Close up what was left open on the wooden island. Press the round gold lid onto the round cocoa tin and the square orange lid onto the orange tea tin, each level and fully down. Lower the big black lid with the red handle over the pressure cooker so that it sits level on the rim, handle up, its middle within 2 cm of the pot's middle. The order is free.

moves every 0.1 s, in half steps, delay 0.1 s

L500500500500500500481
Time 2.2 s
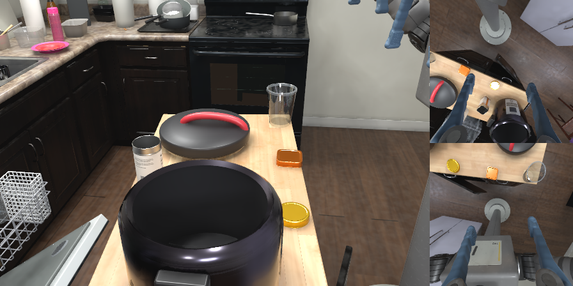C529 R602555525500600500480500598124e611524601 L600565447500600500520500402124e640531381

R499500510500502500500 L495506506500496502500
R497500526500504500500e523492527 L488516515498492502500
R492500553500510500500e537494548 L477532528493484505500
R489500577500514500500 L467548541491476507500
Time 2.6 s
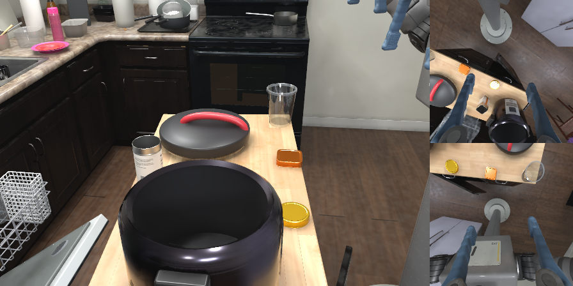C529 R602555528500600500482500598124e612524603 L599566448499600499523499403120e639531381

R485500599500520500500 L458560552489470511500
R483500613500522500500e569508584 L453568559489466511500
R485500613500522500500e574508579 L451572563488464513500
R486500605502520500500 L448574565488462513500
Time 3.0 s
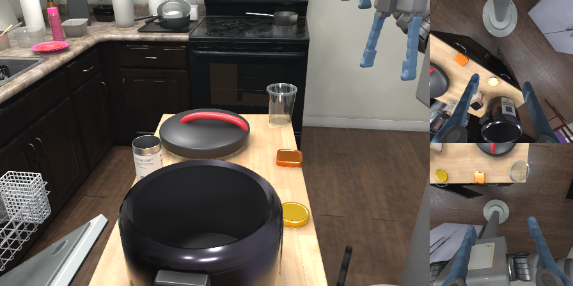C529 R599555546500600499494501600124e621525616 L591577458494599491541494409105e629532388

R488500585502516500500 L448576565488462513500
R491500561502512500500 L449576563488462513500
R496500538 L449576563488462513500
L449574563488462515500
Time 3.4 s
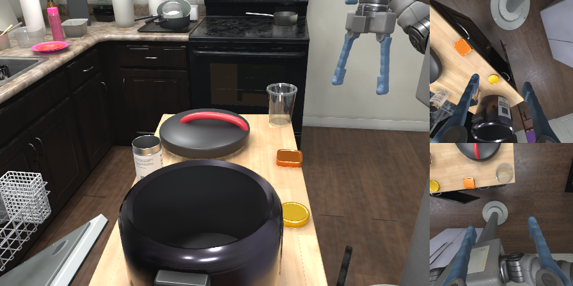C529 R597555560500600499504501600124e631527627 L582591469490598481562491422105e615534401

L448574565488462515500
L450574565488464513500
L451574563488464513500
L449576563488462513500
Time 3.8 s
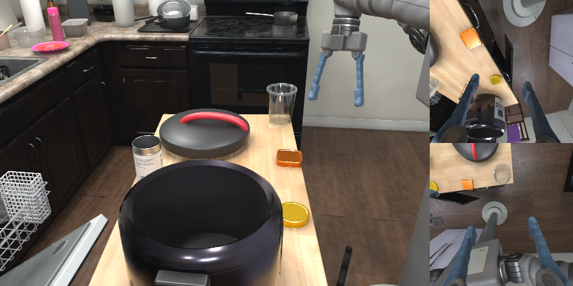C529 R597555562500600500504500600124e632527628 L573605481489595470580491440105e603538417

L449574563488462515500e454546603
L449574563488462515500
L455568557488462515500
L460558548488464515500
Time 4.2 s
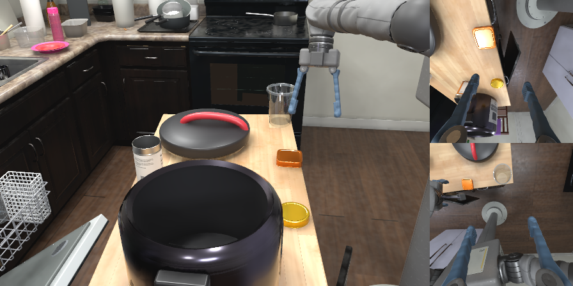C529 R597555562500600500504500600124e632527627 L564618492490591460592493462105e595546437

L467548541488464513500
L472544533488466513500
L472548533491474509500
L470558537495486506500
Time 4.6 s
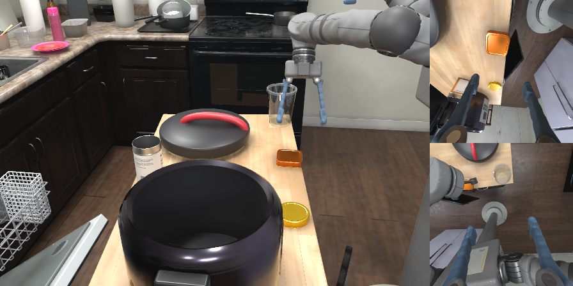C529 R597555562500600500504500600124e632527627 L558627500493587451599498484105e592553454

L474560533
L481552524
L490532513
L495516506
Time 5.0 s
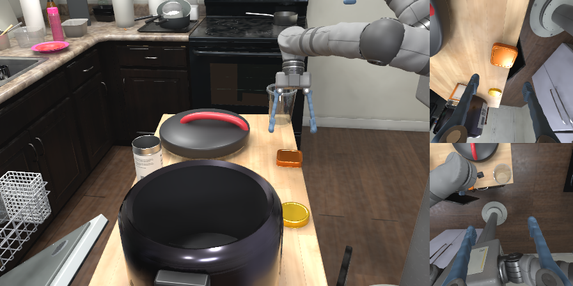C529 R597555562500600500504500600124e632527627 L553637505495586449599499488105e591561464

hold
hold
hold
L500518500500504500500
L500540500500506500500e493530493
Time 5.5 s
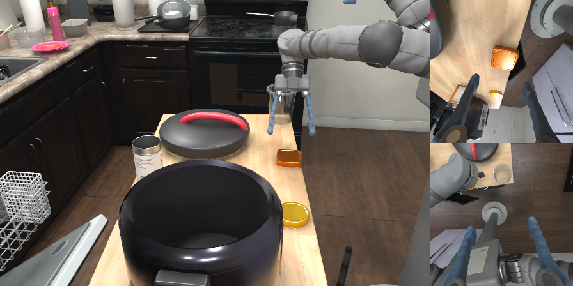C529 R597555562500600500504500600124e632527627 L553638505494586450599500488105e591562464

L502564500500506500500e489548495
L502576500500506500500
L500576500
L500568500
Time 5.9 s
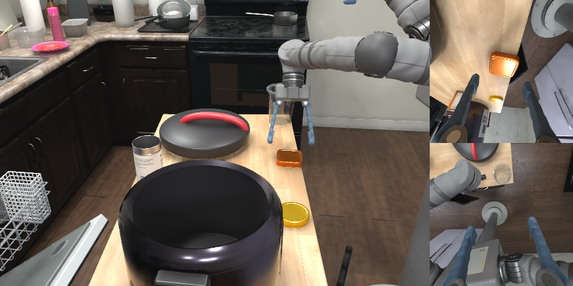C529 R597555562500600500504500600124e632527628 L553646505493586450599499485105e590569464

L500552500
L500538500
L500520500
L500508500
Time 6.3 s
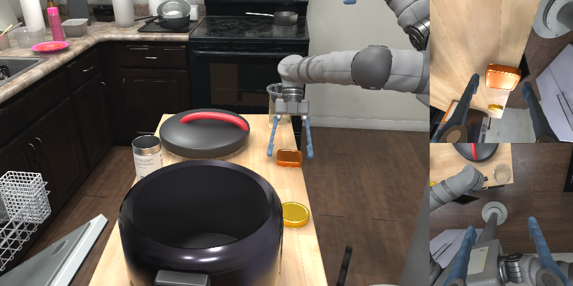C529 R597555562500600500504500600124e632527627 L553658505492586450599499483105e589576465

hold
L500500500500500500460
L500500500500500500460
L500500500500500500460
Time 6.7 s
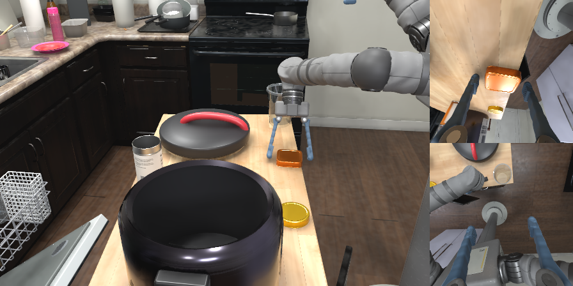C529 R597555562500600500504500600124e632527627 L553659505492586450599500483105e589577465

hold
L500500500500500500460
L500500500500500500490
L500500500500500500490
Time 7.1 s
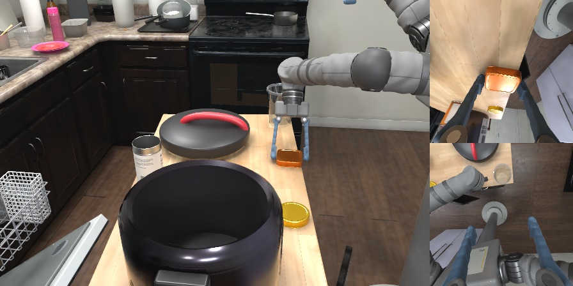C529 R597555562500600500504500600124e632527627 L553659505492586450599500483080e589577465

L500500500500500500490
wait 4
L499484494
L494466485
L486446462
L477438437500502500500
L470436412500508500500
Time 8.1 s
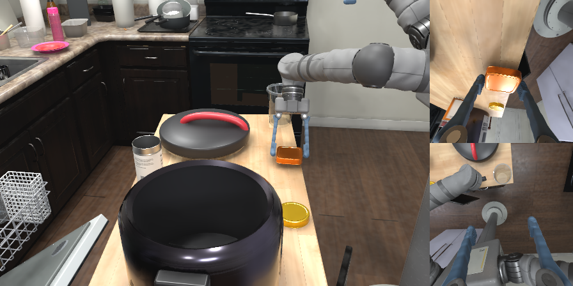C529 R597555562500600500504500600124e632527628 L552654503491586450599500483080e589573462

L465440397500516500500e501450401
L462446391500518500500e506456396
L460448389498516500500e511460399
L461450387498512498500
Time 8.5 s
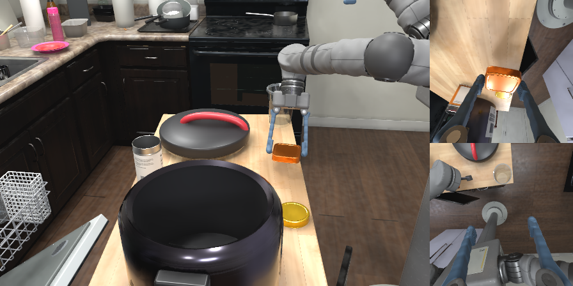C529 R597555562500600500504500600124e632527628 L547645488488586451597500477080e589563445

L461450387498512498500
L461450387500512500500
L461452387500514500500
L462452387498512500500
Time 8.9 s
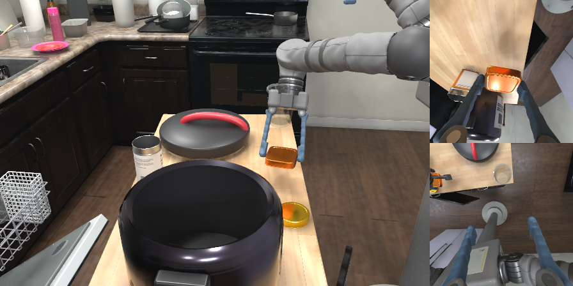C529 R597555562500600500504500600124e632527628 L539634465484586453594500467080e592556428

L462452389498512500500
L464454395498512500500
L468460406500510500500
L474468427500508502500e524494452
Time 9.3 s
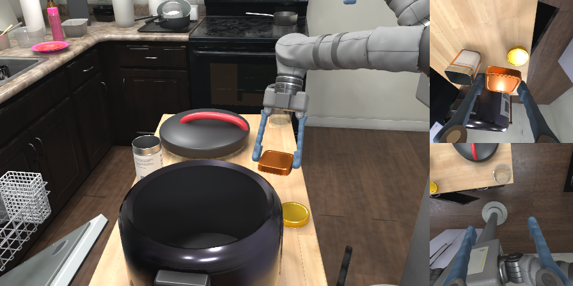C529 R597555562500600500504500600124e632527628 L532626445480586454592499460080e599551414

L482478450500506502500
L491488473
L497494490498502500500
hold
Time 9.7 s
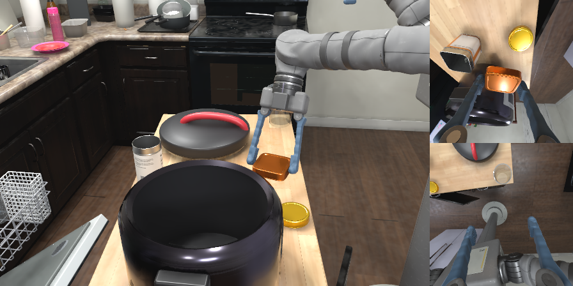C529 R597555561500600500504500600124e632527628 L529621434478586455590500456080e602550407

hold
hold
L483502508500500502500
L462504516499500506500
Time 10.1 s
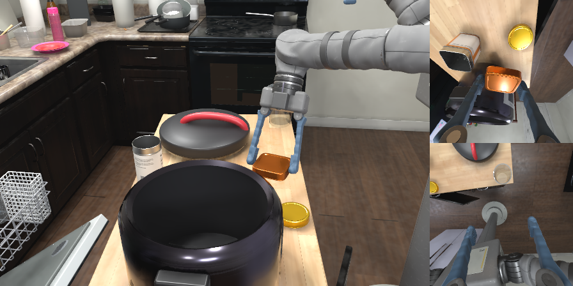C529 R597555562500600500504500600124e632527627 L529621434478586454590499456080e602550407

L432506531497498512500
L411508540496498516500
L398508545494498517500
L396508545494500517500
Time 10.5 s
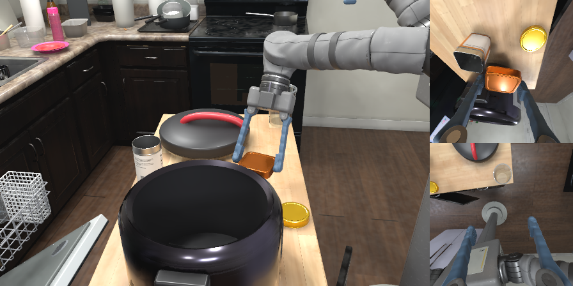C529 R597555561500600500504500600124e632527627 L518622439474584453590503457080e597553415

L413510538494500517500
L434516531496500514500
L460524518
L479532508
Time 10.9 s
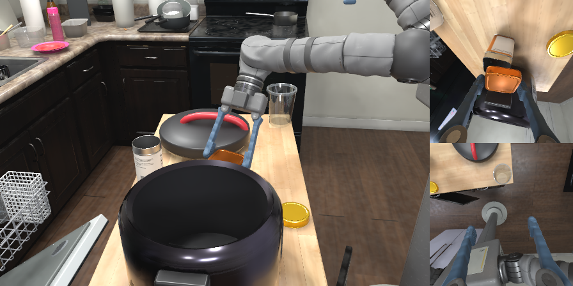C529 R597555562500600500504500600124e632527627 L502624446468580450590510458080e591559431

L492532501
L496526502
L496516500
L492508497
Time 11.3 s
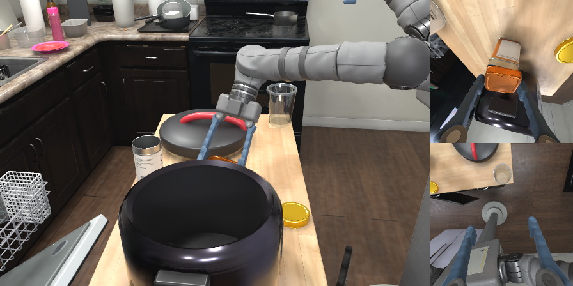C529 R597555562500600500504500600124e632527627 L499629446466580450590511457080e590563433

L487502494
L486500496
L490502497502500498500
L494504497503502492500
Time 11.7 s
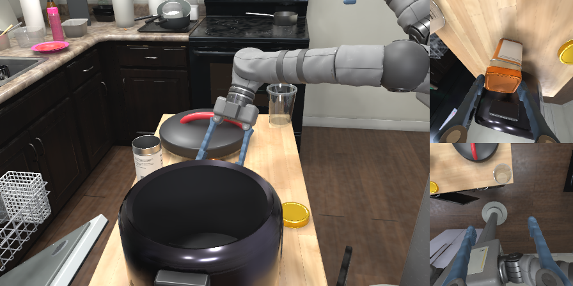C529 R597555562500600500504500600124e632527627 L498630446466580450590511457080e589565434

L496506498506500487500
L496508500506500481500
L496508500506500481500
L498508500504500484500
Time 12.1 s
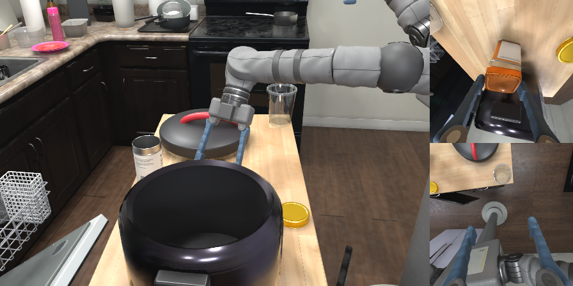C529 R597555562500600500504500600124e632527627 L497631446472584453590506457080e588567438

L498512500503500490500
L500516500
L500512500
hold
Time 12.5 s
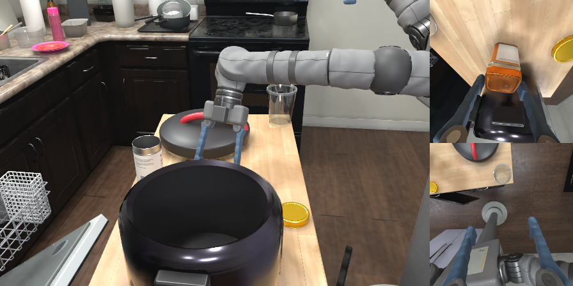C529 R597555562500600500504500600124e632527627 L496633445479587455591500457080e587571444

hold
hold
L500508500
L500516500
